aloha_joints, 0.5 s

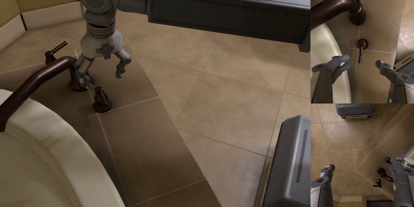R joints -21 111 276 0 -111 -69, 656 65 878, 0 0 -100, 0 100 0, 126, tips 0 -75 146, 12 74 147, -12 74 147. L joints 14 95 258 6 -87 33, 747 318 691, 17 -6 -98, -67 -74 -7, 62, tips 0 40 145, 12 -39 147, -12 -39 147. Torso joints 364. Camera 362 824 1215, 31 -64 -71, -91 -41 -3
[0.244, 1.659, 0.258, 0.102, -1.511, 0.583, 0.49, 0.000, 0.040, 0.145, 0.012, -0.039, 0.147, -0.012, -0.039, 0.147, -0.370, 1.939, 0.276, -0.001, -1.939, -1.200, 1.00, 0.000, -0.075, 0.146, 0.012, 0.074, 0.147, -0.012, 0.074, 0.147, 0.364]

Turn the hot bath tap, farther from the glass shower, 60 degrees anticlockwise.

[0.242, 1.650, 0.260, 0.107, -1.501, 0.569, 0.49, 0.000, 0.040, 0.146, 0.012, -0.039, 0.147, -0.012, -0.039, 0.147, -0.370, 1.939, 0.276, -0.001, -1.939, -1.200, 1.00, 0.000, -0.075, 0.146, 0.012, 0.074, 0.147, -0.012, 0.074, 0.147, 0.364]
